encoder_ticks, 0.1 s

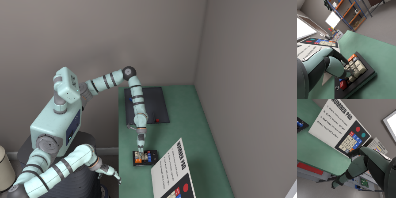R joints 75 103 -38 136 -120 90 -147, 419 -282 224, 0 0 -100, 100 0 0, 81, tips 13 -10 103, 18 89 104, 3 90 105. L joints 115 56 -120 108 -17 8 111, 491 47 51, 6 -18 -98, -29 94 -19, 11, tips 12 -23 104, 13 -56 105, 5 -37 62. Torso joints 201. Camera 722 -985 1331, -14 76 -63, 98 21 3
2896,3222,1610,3591,682,3071,378,81,13,-10,103,18,89,104,3,90,105,3356,2684,677,3282,1850,2141,3309,11,12,-23,104,13,-56,105,5,-37,62,201

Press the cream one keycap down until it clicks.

2896,3218,1608,3587,679,3072,375,81,13,-10,103,18,89,104,3,90,105,3333,2677,685,3273,1848,2134,3301,12,12,-23,104,13,-56,105,5,-37,62,201
